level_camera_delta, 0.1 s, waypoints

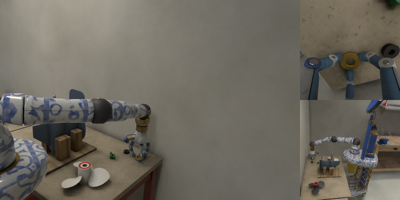R 2 619 1028, 0 100 0, -12 0 99, 42, tips 0 -28 146, 26 16 146, -24 14 146. Base. Camera 635, 3 29 96, 100 -9 0

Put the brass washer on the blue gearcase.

R500495500500500500485t500508497i490493496m509495497 B500500500
